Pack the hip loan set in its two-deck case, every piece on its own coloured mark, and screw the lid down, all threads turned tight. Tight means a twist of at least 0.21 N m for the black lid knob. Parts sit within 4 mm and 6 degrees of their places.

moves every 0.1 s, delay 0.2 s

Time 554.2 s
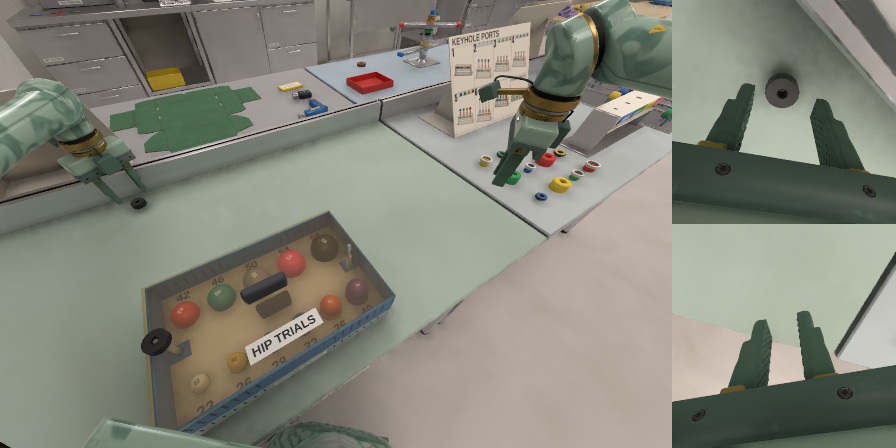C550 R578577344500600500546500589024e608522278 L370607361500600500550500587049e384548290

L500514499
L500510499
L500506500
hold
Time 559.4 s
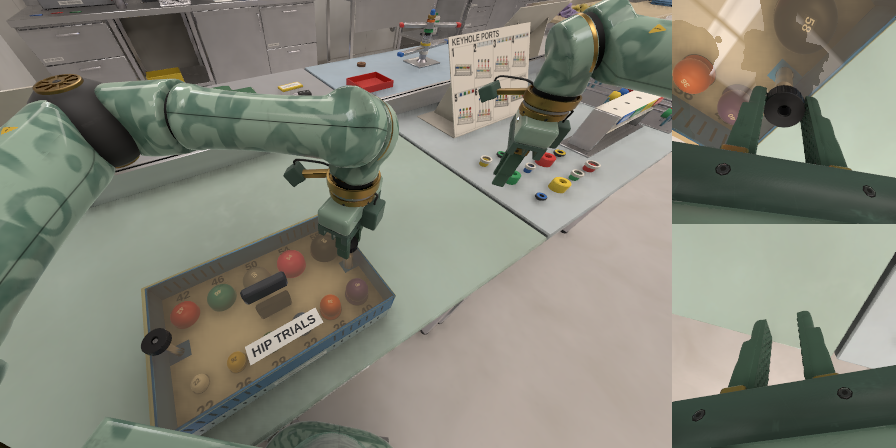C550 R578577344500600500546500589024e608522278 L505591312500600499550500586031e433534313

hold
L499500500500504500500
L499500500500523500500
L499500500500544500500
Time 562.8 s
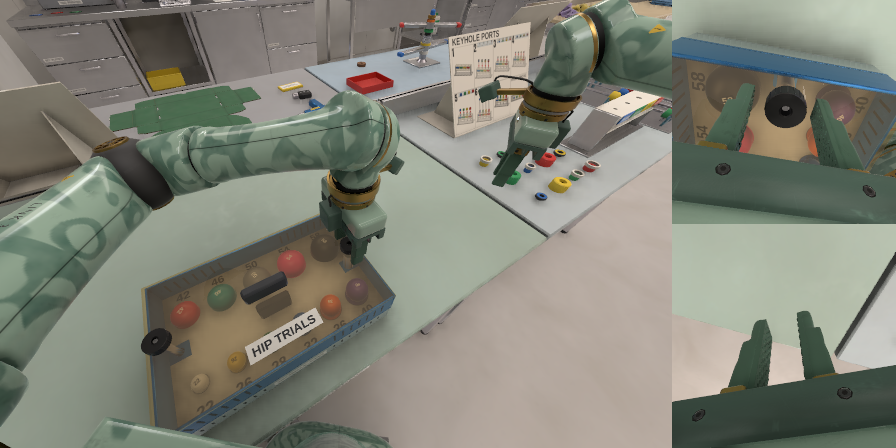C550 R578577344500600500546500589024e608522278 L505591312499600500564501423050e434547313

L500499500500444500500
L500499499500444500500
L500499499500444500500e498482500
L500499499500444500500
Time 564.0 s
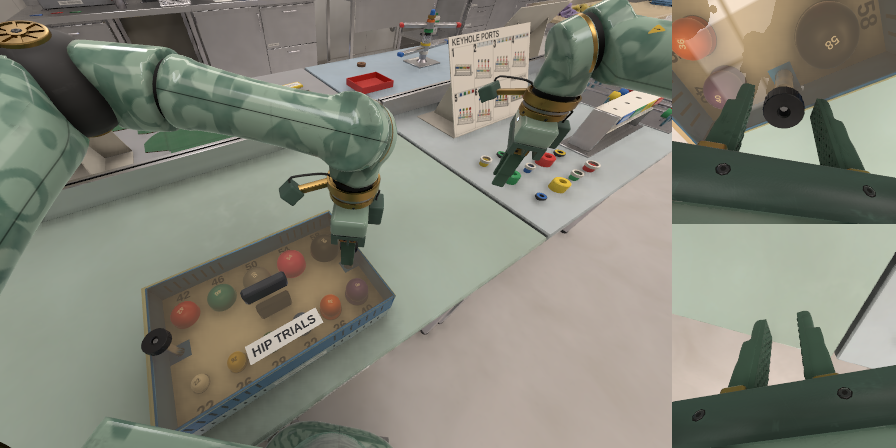C550 R578577344500600500546500589024e608522278 L505591312500600499490500600050e435520311

L500499500500444500500
L500499500500444500500
L500499499500444499500
L500499499500444499500
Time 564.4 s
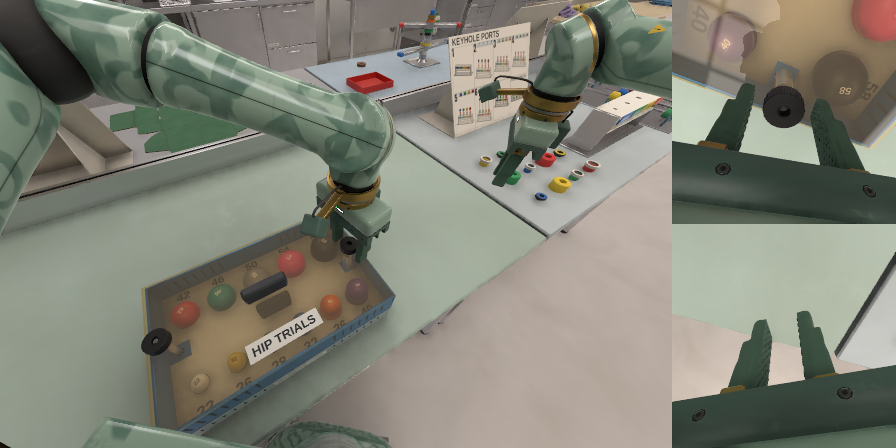C550 R578577344500600500546500589024e608522278 L505591312500600500413500550050e438510308

L499499499499448500500
L499499500500468500500
L500499500500488500500
L500500499
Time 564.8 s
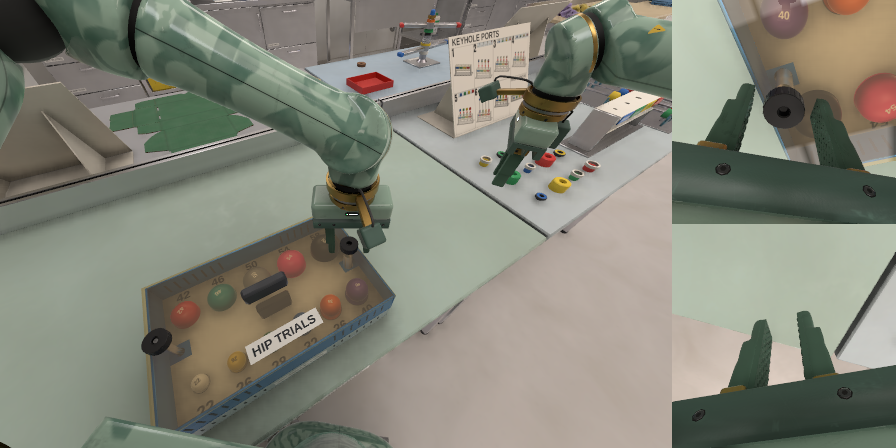C550 R578577344500600500546500589024e608522278 L505591312500600500401500485050e441503305

hold
hold
hold
L500499500500513500460
L500499500500535500460
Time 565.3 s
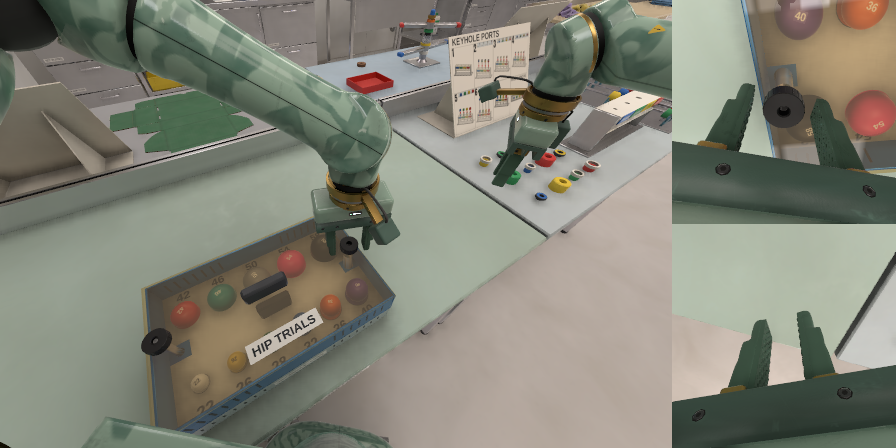C550 R578577344500600500546500589024e608522278 L505591312500600500402500481050e441503305

L499500500501550500460
L499500499501555500490
L499500499500557500490
L499500499500556500490
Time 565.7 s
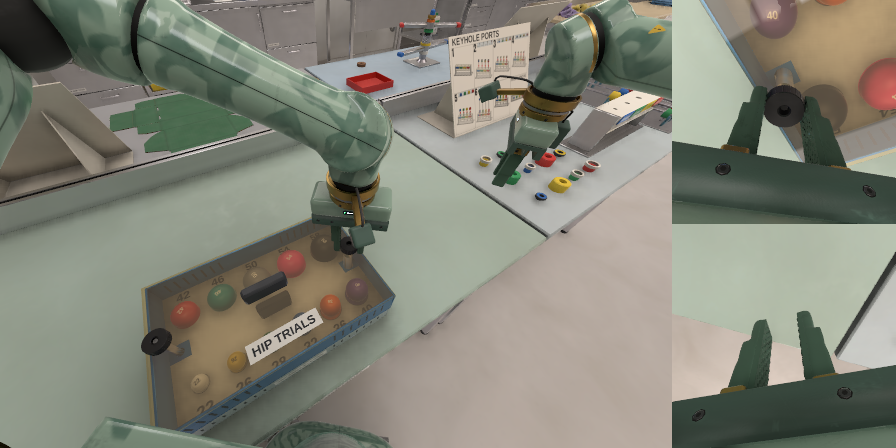C550 R578577344500600500546500589024e608522278 L505591312500600500410500544030e437510308

L499499500500556500500
L499499500500556500500
L499499500500556500500
L499500500500556499500
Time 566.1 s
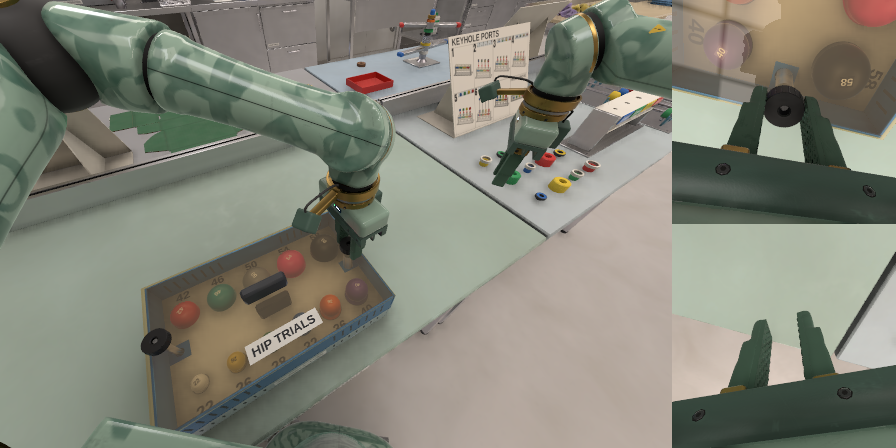C550 R578577344500600500546500589024e608522278 L505591312500600499463501593030e434520311

L499500500500555499500
L499500500500555500500
L499499500501556500500
L500499500501556499500
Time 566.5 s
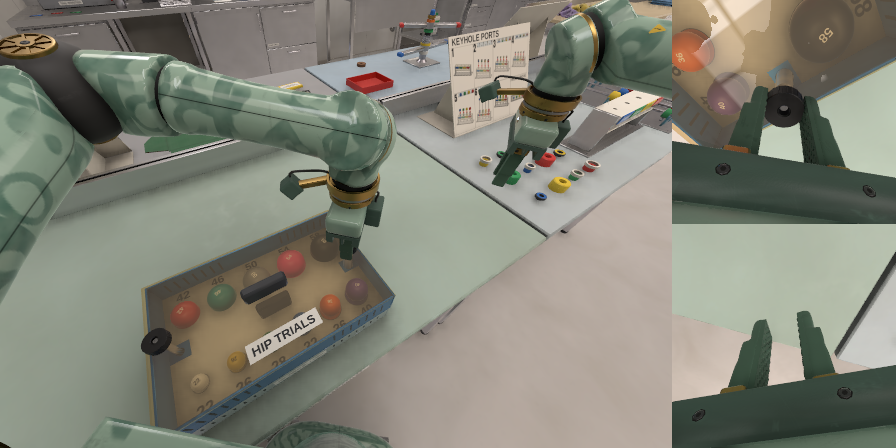C550 R578577344500600500546500589024e608522278 L505591312500600499553501585029e433529313

L500499500501555500500
L499499500501556500500
L500499500500556500500
L500499500500555500500
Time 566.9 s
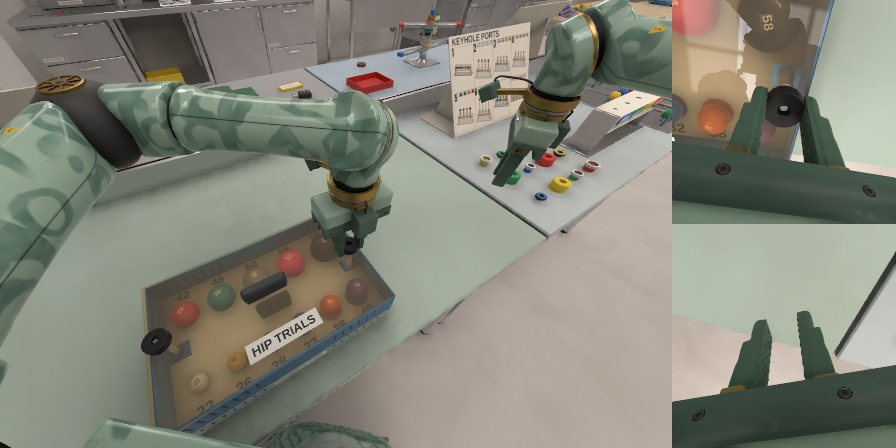C550 R578577344500600500546500589024e608522278 L505591312499600499596501527029e433537313

L500499500500556499500
L499499500500556500500
L499499499500556500500
L500499499500556499500
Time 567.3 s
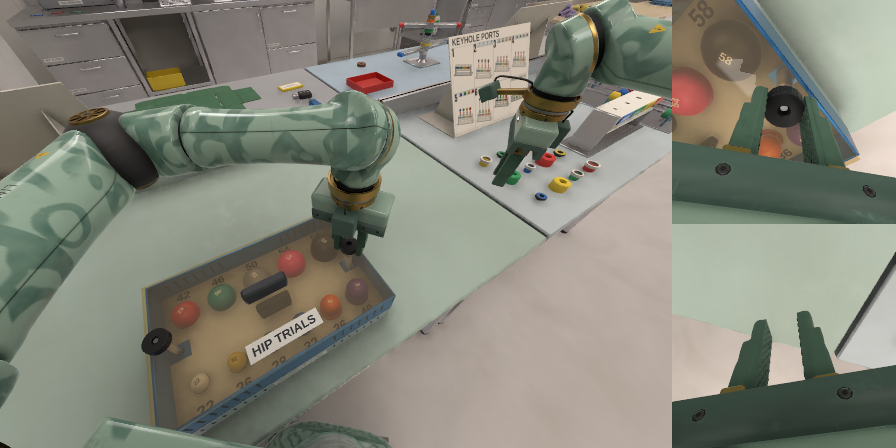C550 R578577344500600500546500589024e608522278 L505591312499600500584501446029e434545313

L500499499500556500500
L500499499500555500500
L500499500500549499500
L500499500500538499500
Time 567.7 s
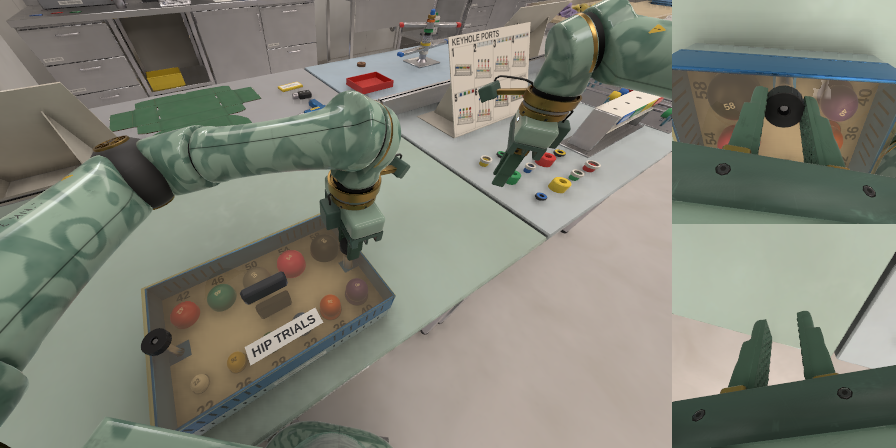C550 R578577344500600500546500589024e608522278 L505591311499600500506500400029e435553312

L500499499500524500500
L500499499500510500500
hold
hold
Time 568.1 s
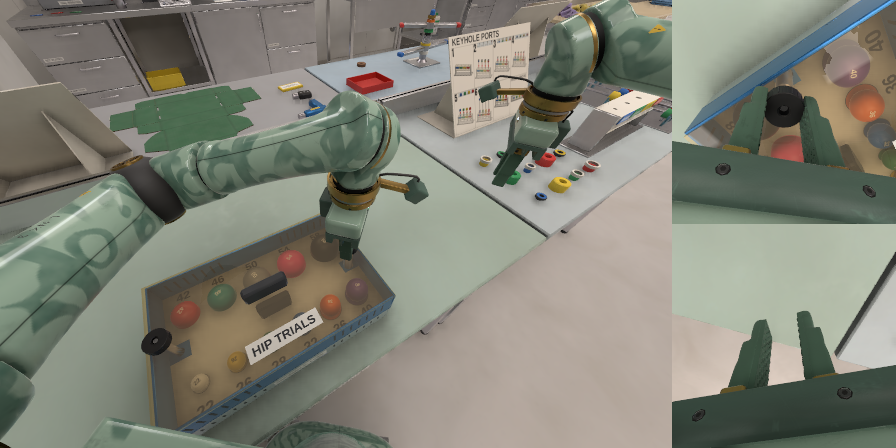C550 R578577344500600500546500589024e608522278 L505591312499600501468500405029e436557311

L499499499500477499521
L499499499500453499500e495486503
L499499499500444500500
L500499500500444500500
